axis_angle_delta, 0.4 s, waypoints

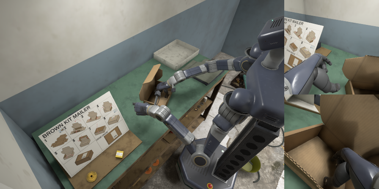R 540 7 847, 0 1 -100, 94 35 0, 38, tips 15 9 125, 15 82 126, 6 43 74, -10 41 66, -21 39 60. L 558 250 980, 41 -59 -70, -86 -51 -6, 44, tips 15 -6 125, 15 -87 126, 6 -44 75, -10 -40 66, -22 -39 60. Base. Camera 159 822 1840, 38 -56 -74, -83 -55 -1

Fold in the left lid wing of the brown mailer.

right position: -0.2 -0.2 -1.3; rotation: -0.71 0.70 0.03 0.5; gripper: 3.8; thumb: 0.0 0.2 0.0; index: 0.1 0.4 0.0; middle: 0.0 0.0 0.0; ring: 0.0 0.0 0.0; little: 0.0 -0.1 0.0
left position: 3.3 1.9 -0.1; rotation: -0.34 -0.18 0.92 16.9; gripper: 4.4; thumb: 0.0 0.0 0.0; index: 0.0 0.0 0.0; middle: 0.0 0.0 0.0; ring: 0.0 0.0 -0.1; little: 0.0 0.0 0.0
base: 0.0 0.0 0.0
